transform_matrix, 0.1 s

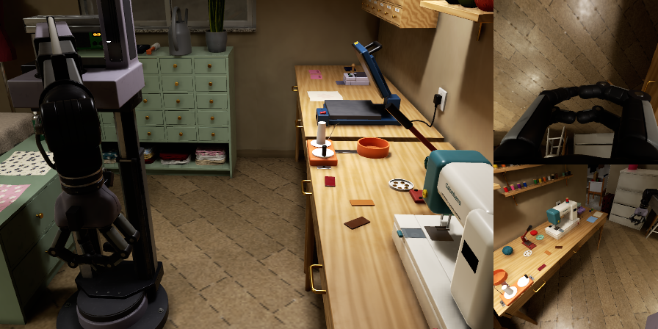R 858 430 973, 0 0 -100, 0 100 0, 0, tips 1 0 146, 18 11 114, -18 8 112, -18 -8 112. Camera 1401 718 1413, -91 -7 -42, -7 100 -2
matrix: -1.000 0.000 0.000 0.858 0.000 1.000 0.000 0.430 0.000 0.000 -1.000 0.973; gripper: 0.000; thumb: 0.001 0.000 0.146; index: 0.018 0.011 0.114; middle: -0.018 0.008 0.112; ring: -0.018 -0.008 0.112

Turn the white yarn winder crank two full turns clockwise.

matrix: -1.000 0.000 0.000 0.858 0.000 1.000 0.000 0.429 0.000 0.000 -1.000 0.973; thumb: 0.000 -0.002 0.146; index: 0.018 0.013 0.110; middle: -0.018 0.010 0.109; ring: -0.018 -0.010 0.109
